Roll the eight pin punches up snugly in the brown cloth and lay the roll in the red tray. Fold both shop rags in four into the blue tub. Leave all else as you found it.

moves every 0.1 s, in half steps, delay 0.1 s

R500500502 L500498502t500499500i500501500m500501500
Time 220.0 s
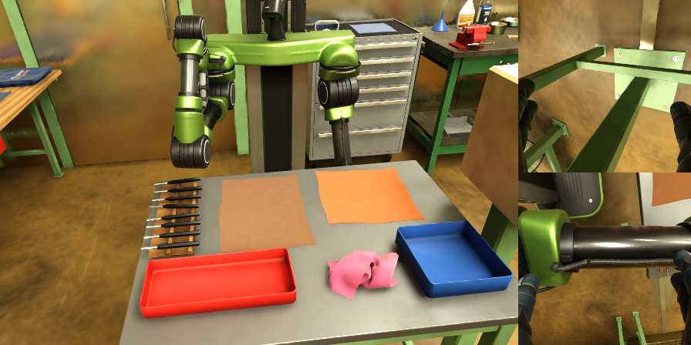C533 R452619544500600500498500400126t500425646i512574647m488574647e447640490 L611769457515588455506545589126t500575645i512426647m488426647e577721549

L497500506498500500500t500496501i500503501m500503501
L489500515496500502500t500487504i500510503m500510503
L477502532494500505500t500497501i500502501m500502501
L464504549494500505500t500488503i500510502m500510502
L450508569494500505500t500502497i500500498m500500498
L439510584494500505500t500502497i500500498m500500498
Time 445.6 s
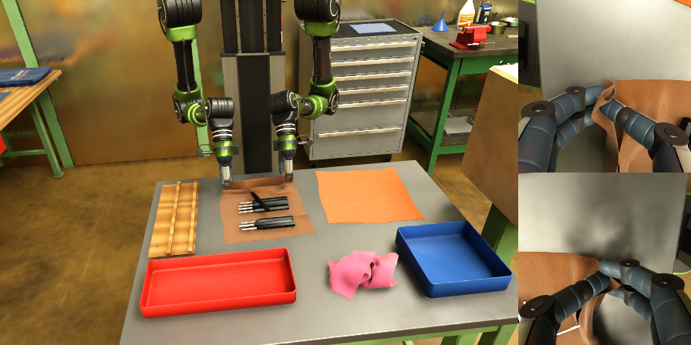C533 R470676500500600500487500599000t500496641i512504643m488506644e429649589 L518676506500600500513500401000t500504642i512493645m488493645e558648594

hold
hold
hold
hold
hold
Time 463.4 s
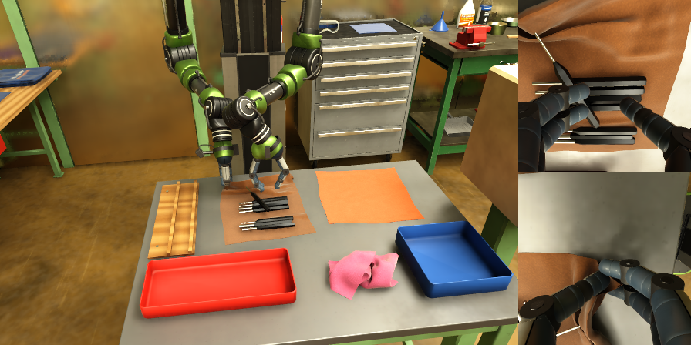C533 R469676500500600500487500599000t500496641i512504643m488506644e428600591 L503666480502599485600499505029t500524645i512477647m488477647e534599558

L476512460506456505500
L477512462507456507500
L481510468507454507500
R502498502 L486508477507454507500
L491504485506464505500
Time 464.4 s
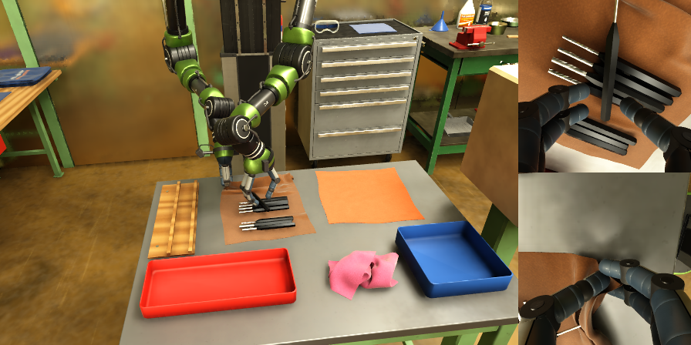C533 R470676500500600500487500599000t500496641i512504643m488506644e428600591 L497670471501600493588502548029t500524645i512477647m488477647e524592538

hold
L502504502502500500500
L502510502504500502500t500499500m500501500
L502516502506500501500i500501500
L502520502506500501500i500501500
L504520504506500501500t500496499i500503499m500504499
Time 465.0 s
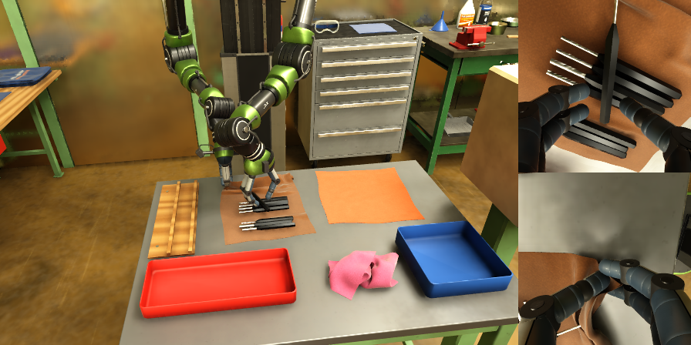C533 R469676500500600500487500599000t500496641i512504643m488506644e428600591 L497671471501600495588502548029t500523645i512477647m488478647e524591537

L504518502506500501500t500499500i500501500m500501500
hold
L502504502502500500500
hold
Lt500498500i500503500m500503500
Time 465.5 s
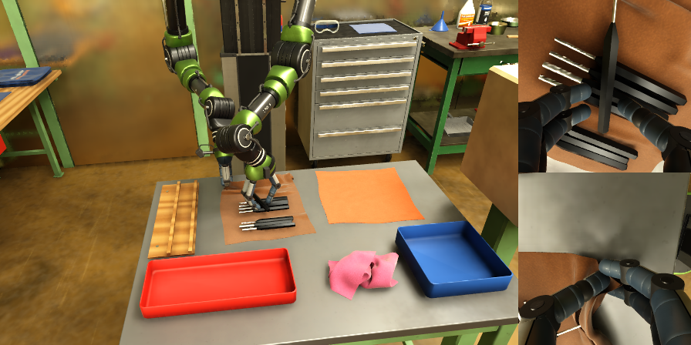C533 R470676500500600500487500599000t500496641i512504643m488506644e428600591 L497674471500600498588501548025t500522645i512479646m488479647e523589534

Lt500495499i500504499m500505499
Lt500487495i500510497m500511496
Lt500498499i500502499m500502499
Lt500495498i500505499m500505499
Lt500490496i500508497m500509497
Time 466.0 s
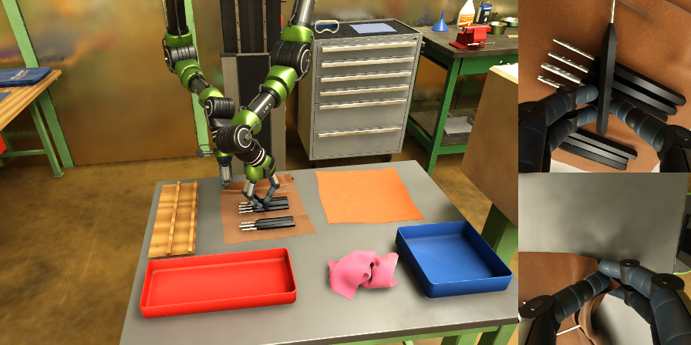C533 R469676500500600500487500599000t500496641i512504643m488506644e428600591 L497674471500600498588500548011t500514643i512485645m488486645e523589534

Lt500482492i500514495m500514495
Lt500485493m500513495
L500500502t500486494m500513495
Lt500492497i500509497m500510496
Lt500498500i500505499m500506498
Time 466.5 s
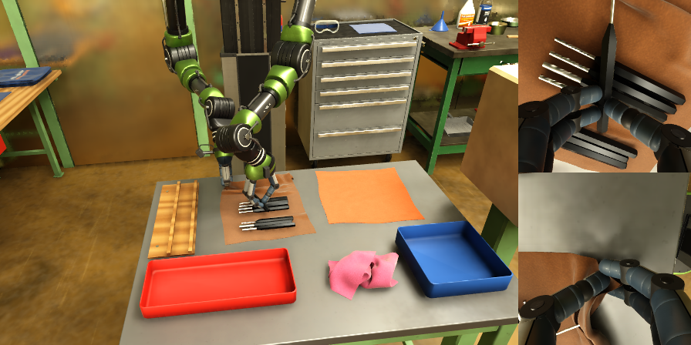C533 R470676500500600500487500599000t500496641i512504643m488506644e428600591 L497674471500600498588501548001t500508640i512490644m488490644e523589534

Lt500501502i500501501m500502500
Lt500505503i500498501m500499501
hold
hold
Lt500500501
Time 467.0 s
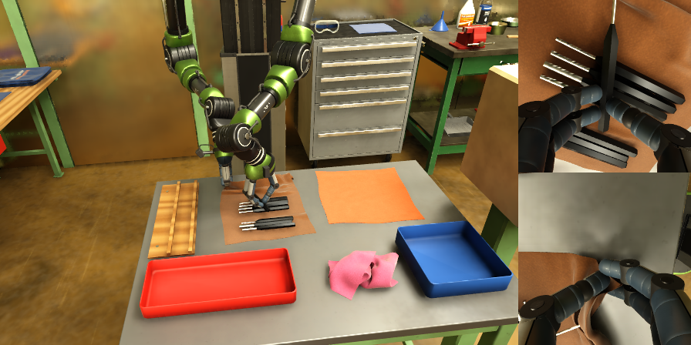C533 R470676500500600500487500599000t500496641i512504643m488506644e428600591 L497673471500600498588500548004t500511643i512489645m488490645e523589534

Lt500497499i500501500
Lt500498499i500500499m500499500
Lt500500499i500498500m500498500
Lt500502499i500497500m500496500
Lt500503500i500496500m500496500
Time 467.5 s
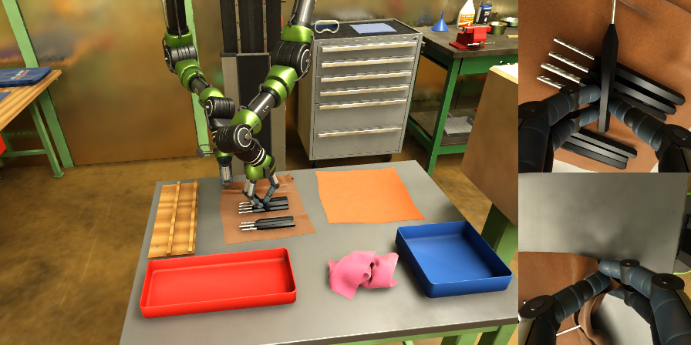C533 R470676500500600500487500599000t500496641i512504643m488506644e428600591 L498674471500600498588500548008t500512643i512487645m488488645e523589534

Lt500503500
Lt500502500
hold
Lt500502501i500498501m500497500
Lt500504502i500497501m500496501
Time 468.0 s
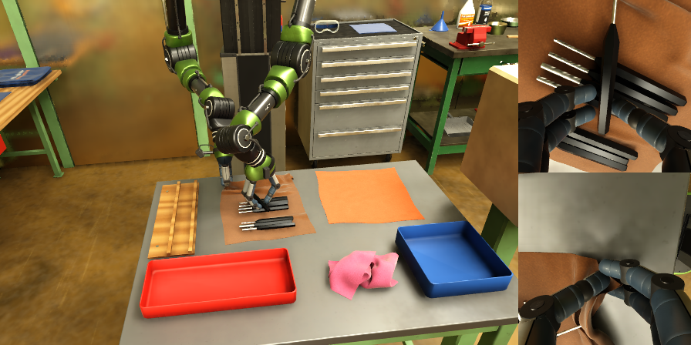C533 R469676500500600500487500599000t500496641i512504643m488506644e428600591 L497674471500600498588500548015t500516643i512484645m488484645e523589534

Lt500504502i500497501m500496501
Lt500504502i500497501
hold
hold
L502500500t500502500
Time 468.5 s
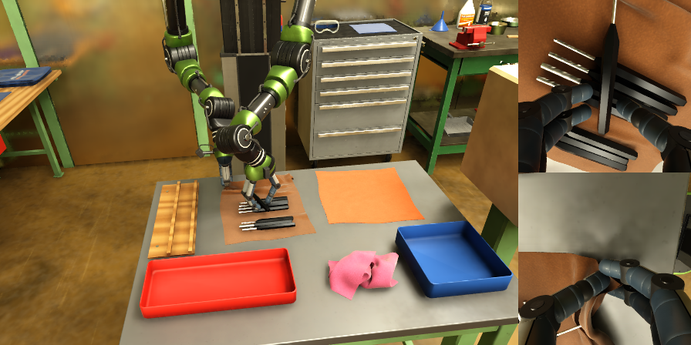C533 R469676500500600500487500599000t500496641i512504643m488506644e428600591 L497674471500600498588500548023t500520645i512480646m488480646e523589534

hold
L504502500
hold
Lt500502501
hold
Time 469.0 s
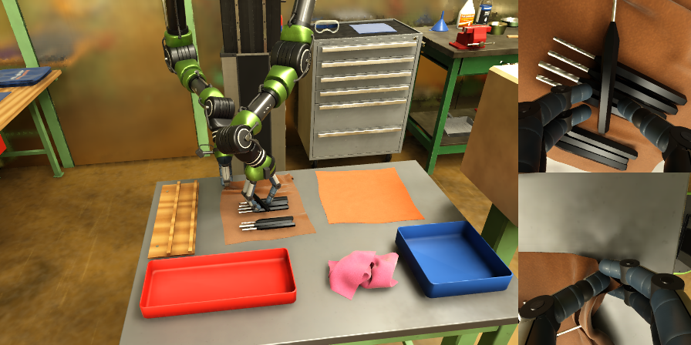C533 R469676500500600500487500599000t500496641i512504643m488506644e428600591 L498674471500600498588500548024t500521645i512480646m488480646e523589534

hold
hold
hold
hold
Lt500502501
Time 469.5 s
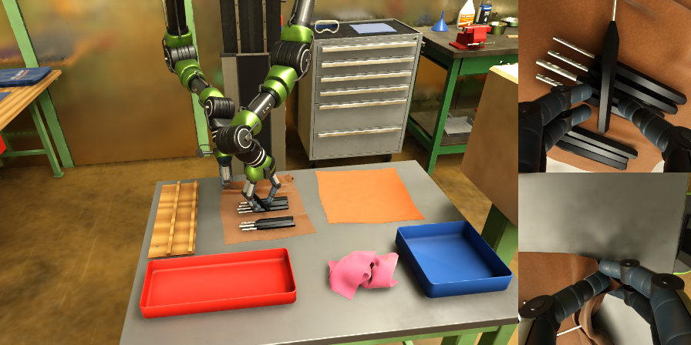C533 R469676500500600500487500599000t500496641i512504643m488506644e428600591 L498674471501600498588500548025t500522645i512479646m488480646e523589534

hold
hold
L502504502t500499500
Lt500496499i500503500m500502500
Lt500493498i500505499m500505499
Lt500492497i500507498m500506498
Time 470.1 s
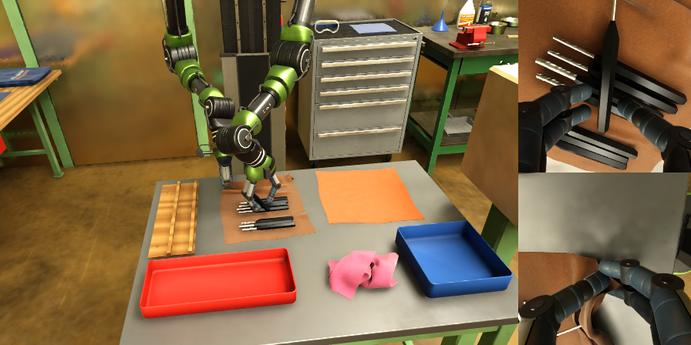C533 R469676500500600500487500599000t500496641i512504643m488506644e428600591 L498674471501600498588500548024t500521645i512479646m488480646e523589534

Lt500493498m500505499
Li500504499m500504499
Li500503500
L500500502t500497500
Li500503500m500503500
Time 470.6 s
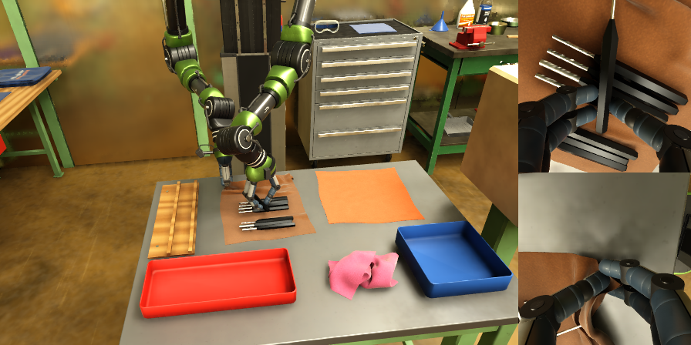C533 R469676500500600500487500599000t500496641i512504643m488506644e428600591 L498675471500600498588501548010t500513643i512485645m488486645e523589534

Lt500497499
Lt500496499i500504500m500504499
Lm500505499
hold
Lt500495498
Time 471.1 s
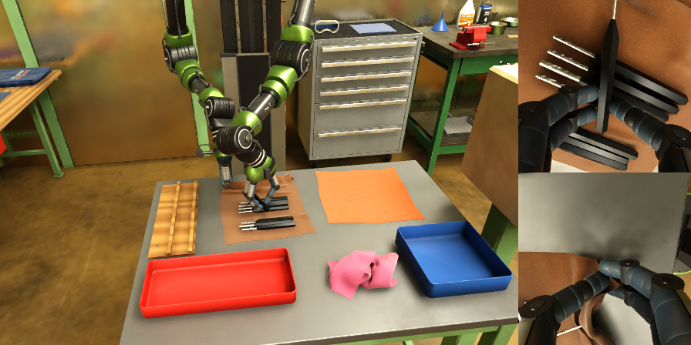C533 R469676500500600500487500599000t500496641i512504643m488506644e428600591 L498675471500600498588501548009t500513644i512487645m488486645e523589534

Li500504499
hold
hold
Lt500491497i500507498m500508497
Lt500489495i500508497m500509496
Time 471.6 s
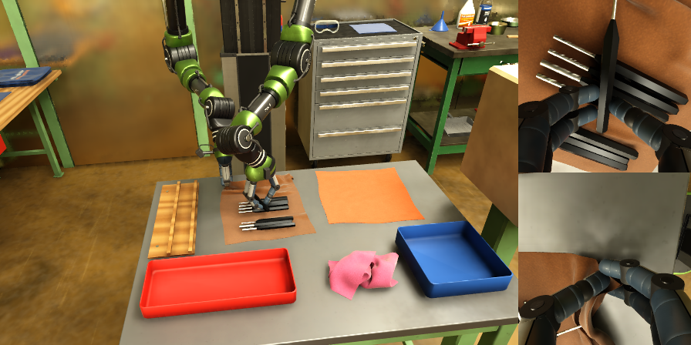C533 R469676500500600500487500599000t500496641i512504643m488506644e428600591 L498675471500600498588501548009t500513644i512487645m488487646e523589534

L500502502
L500500502i500509497
L500496500m500509497
L502494500498500500500
L502490498
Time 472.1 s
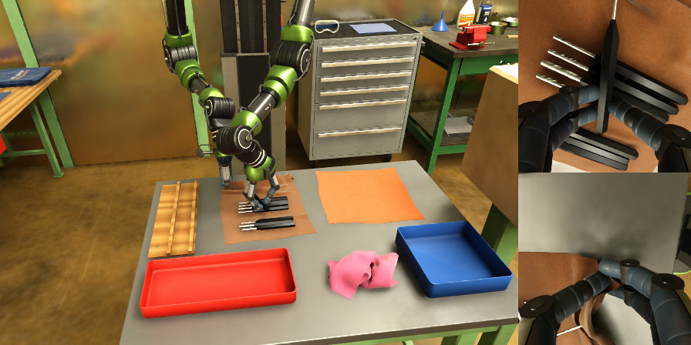C533 R469676500500600500487500599000t500496641i512504643m488506644e428600591 L498675471500600498588501548008t500512643i512487645m488487645e523589534

L504488498496500500500
L504488496
L505492494
L507494489498500498500
L511494483
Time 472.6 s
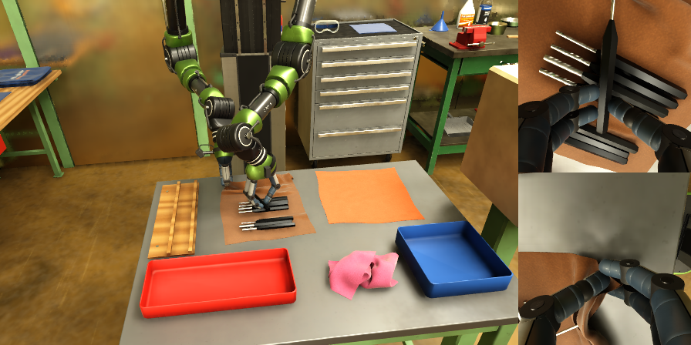C533 R470676500500600500487500599000t500496641i512504643m488506644e428600591 L498673470500600497588501548008t500512643i512487646m488487646e523590534

L512494481
L514496479
L514496479t500490497i500511496
L514496477498500500500
L512498481t500496499i500505498
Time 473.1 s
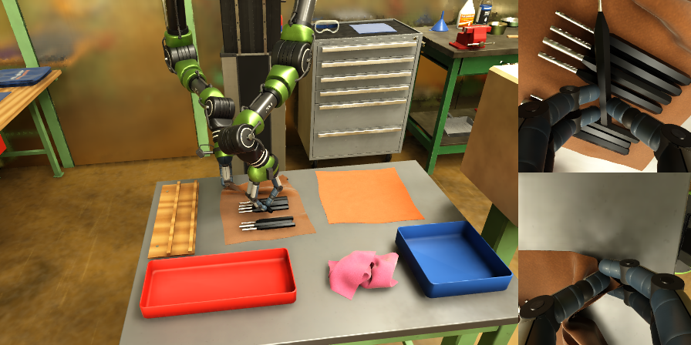C533 R470676499500600500487500599000t500496641i512504643m488506644e428600591 L500672466501600496588501548000t500506641i512491644m488492644e523588531

L511500485t500502501i500500501m500499501
L509500487t500506503i500496502m500496502
L507498491498500500500t500504503i500498502m500498502
L506500495t500501502i500501500m500500501
Lt500500501i500501500m500501500
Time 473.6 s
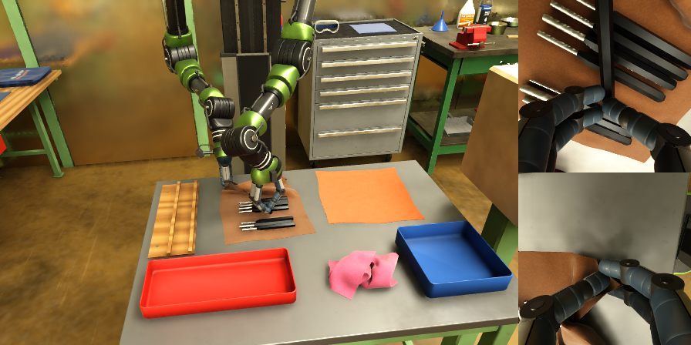C533 R470676500500600500487500599000t500496641i512503643m488506644e428600591 L502672462501600496588501548000t500507643i512491645m488492645e523586529

Lt500498499i500502499m500502499
Lt500499500i500501500m500501500
hold
hold
hold
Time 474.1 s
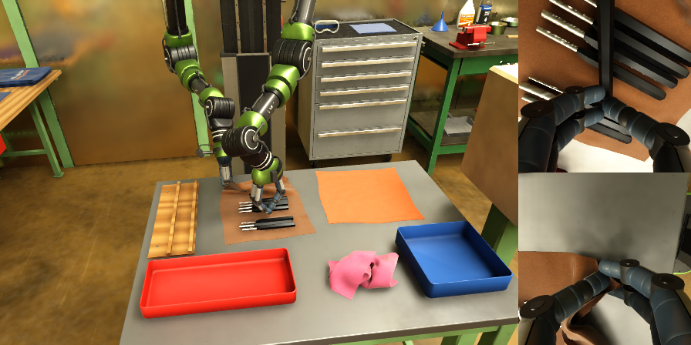C533 R470676500500600500487500599000t500496641i512503643m488506644e428600591 L502672462501600495588502548000t500507643i512492645m488493645e523587529

hold
Lt500503501i500498501m500497501
Lt500519506i500486504m500481506
Lt500539509i500462507m500457507
Lt500550505i500451504m500448503
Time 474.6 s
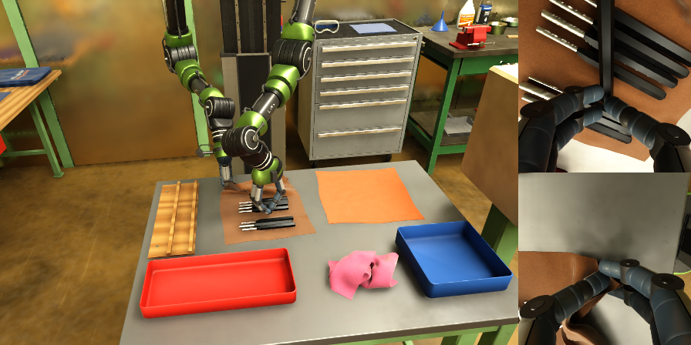C533 R470676500500600500487500599000t500496641i512503643m488506644e428600591 L502672462501600495588502548007t500512646i512488647m488488647e523587529

Lt500543498i500460499m500462498
Lt500529494i500474496m500474495
Lt500518494i500481495m500483495
hold
Li500493497m500495498
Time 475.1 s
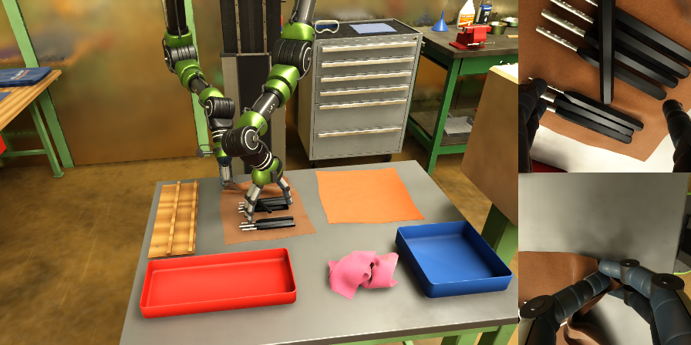C533 R469676500500600500487500599000t500496641i512503643m488506644e428600591 L502672462501600495588502548121t500571647i512433649m488431649e523587529

L500498502t500493499i500506498m500507499
L500496504498498500500t500488500i500511500m500511500
L499494506498496500500t500489499i500511499m500511499
L499492510496494500500t500489499i500511499m500510499
L497492512496494500500t500489500i500511500m500511500
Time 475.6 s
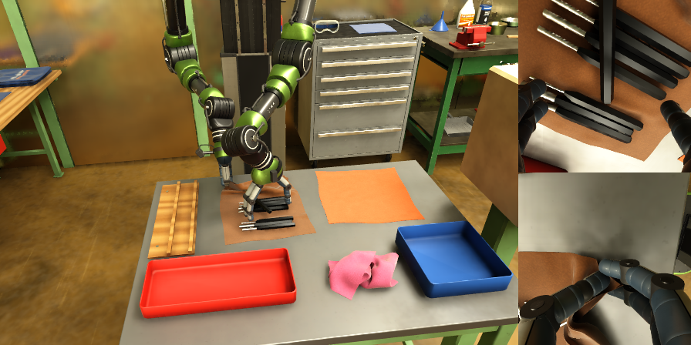C533 R469676500500600500487500599000t500496641i512503643m488506644e428600591 L502672462501600495587502549109t500564646i512438647m488438647e523587529

L495490514496494500500t500488500i500512500m500512500
L495492514496494500500t500487499i500512499m500512500
L495492514t500488495i500512495m500512496
L495494512498496500500t500487489i500512489m500512490
L495496510498496500500t500487486i500513486m500513485
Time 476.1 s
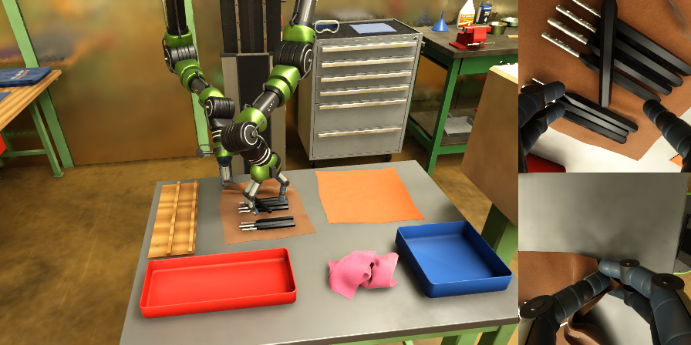C533 R470676500500600500487500599000t500496641i512503643m488506644e428600591 L501671464501600492585503552071t500545644i512457645m488456646e524589533

L497498510t500489489i500511489m500511488
L497500510t500490494i500510494m500510493
L497500510t500494499i500505499m500505499
L495500510500498500500t500496498i500502499m500503499
L495498508t500497500i500503500m500503500
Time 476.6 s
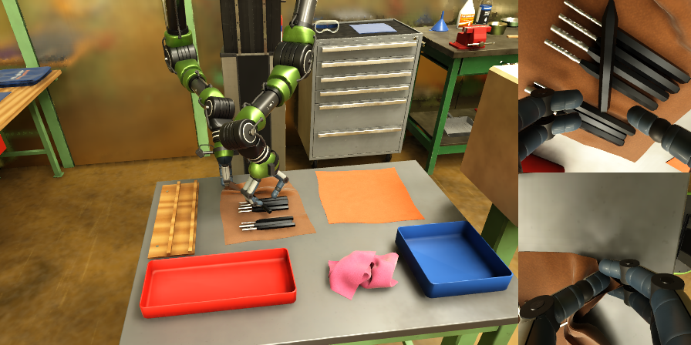C533 R470676500500600500487500599000t500496641i512503643m488506644e428600591 L500670466501600491584504554037t500527630i512474631m488473631e524590535

L495498508t500497499i500502499m500502499
L497498508498498500500t500494498i500505499m500504499
L497498510t500499500i500501500m500501500
L495498510t500496499i500503500m500503500
L495498510500498500500t500501502i500500501m500501501
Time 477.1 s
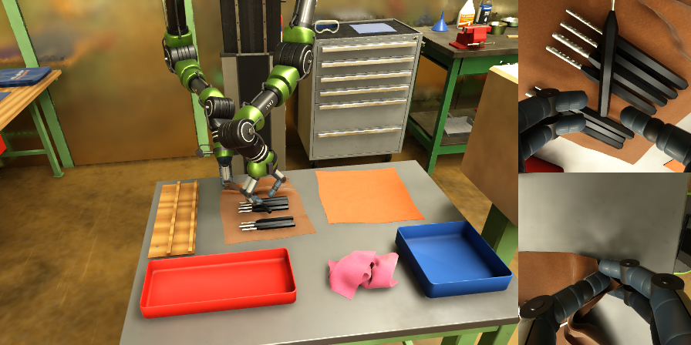C533 R469676500500600500487500599000t500496641i512503643m488506644e428600591 L499670467501600491584504555028t500522628i512478630m488477630e524591536

L495500510t500501501
L495500508500498500500
L497500508
L497498508
L497498508500498500500
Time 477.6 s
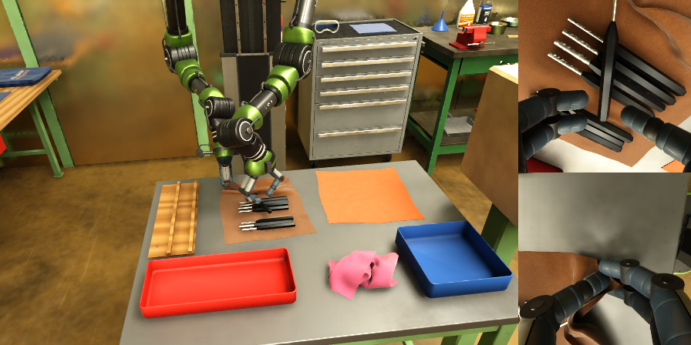C533 R469676500500600500487500599000t500496641i512503643m488506644e428600591 L498670469502600491583504556028t500523629i512478631m488478631e524591537

L497498508
L497498508
L497498506498498500500
L497498506
L497498506
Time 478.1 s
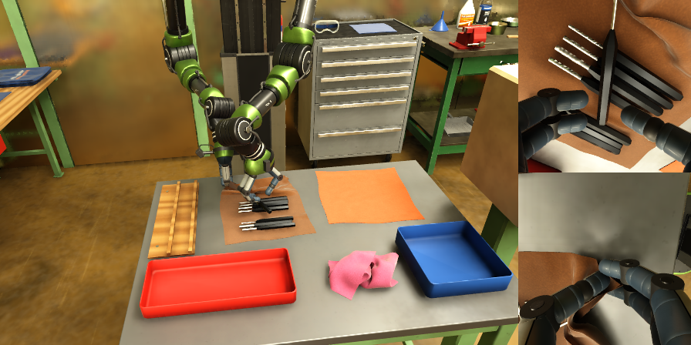C533 R470676500500600500487500599000t500496641i512503643m488506644e428600591 L497670470502600491582504557028t500523629i512478631m488478631e524591537

hold
L498500504500498500500
L498500504
L498500504
L498498504
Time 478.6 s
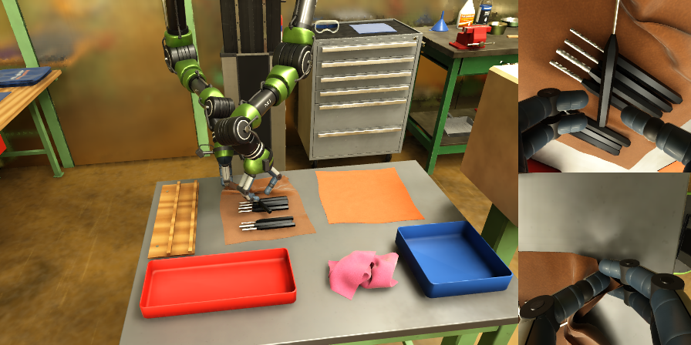C533 R470676500500600500487500599000t500496641i512503643m488506644e428600591 L497670471502599490582504558028t500523629i512478631m488478631e524592538

L498498504498498500500
hold
hold
hold
L500506504502500502500i500501500m500501500
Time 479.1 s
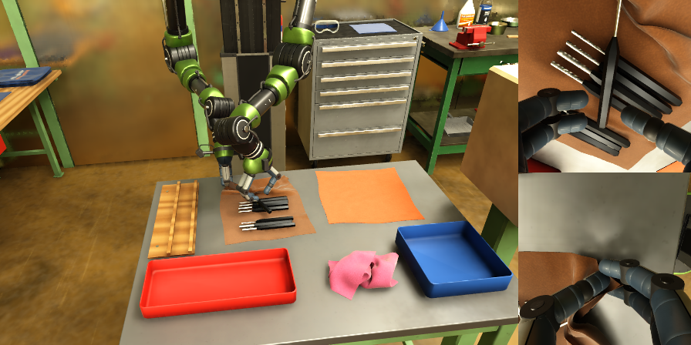C533 R470676500500600500487500599000t500496641i512503643m488506644e428600591 L496670471502599489581505558028t500523629i512478631m488478631e524592538

L501512506504502502500
L499522510506502501500
L497528512506504501500
L497532512506504499500
L497530512506504499500
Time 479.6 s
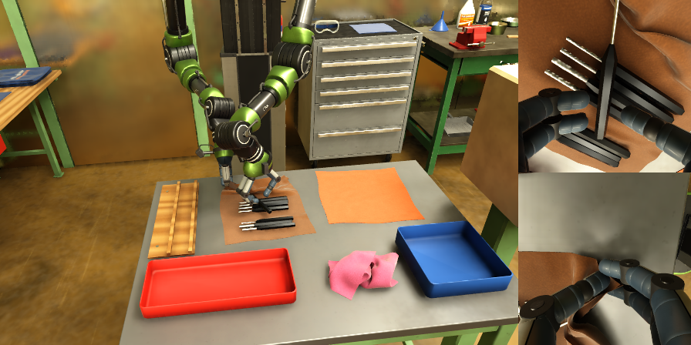C533 R470676500500600500487500599000t500496641i512503643m488506644e428600591 L496674472501600492582504557027t500523629i512479631m488479631e524591537

L499524508
L498516504504500502500
L500510502504500502500
hold
hold
